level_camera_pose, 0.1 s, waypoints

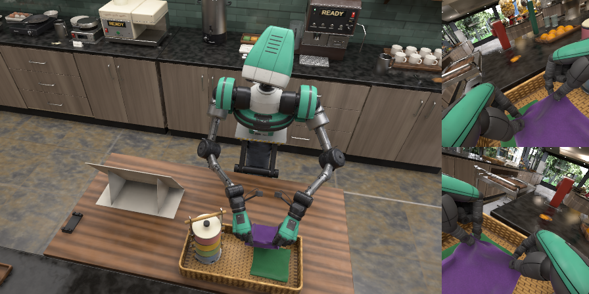R 141 1187 714, 32 93 -18, -3 -18 -98, 0, tips 16 50 124, 16 64 125, 7 45 63, -10 43 56, -22 42 50. L 238 1178 696, -36 93 -9, 30 20 93, 0, tips 16 -37 125, 16 -52 126, 7 -45 62, -10 -43 56, -22 -41 51. Base. Camera 2103, 1 67 74, 100 -1 0
R535797428532593482497482402000t500500500i500500500m500500500r500500500l500500500 L559794424464593491530520593000t500500500i500500500m500500500r500500500l500500500 B500500500

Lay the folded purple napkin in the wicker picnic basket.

R534806420531592478496478403000t502518492i502483494m500499500 L558804415464593487529524593000t501478492i505523490m500501501l501501501 B500500499
